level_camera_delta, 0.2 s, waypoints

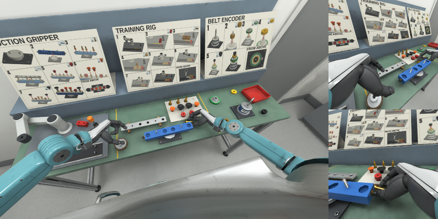R 143 596 349, -75 67 1, -10 -12 99, 6, tips 15 32 125, 16 62 126, 6 44 75. L -178 503 227, 67 74 2, 3 0 -100, 34, tips 15 -13 125, 16 -81 126, 6 -43 74. Base. Head -14 54. Camera 615, 0 81 58, 100 0 0

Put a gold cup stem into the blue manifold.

R499503500500500500501t500500500i500499500m500500500 L500499500500500500501t500501500m500500500 B499500500 E498499
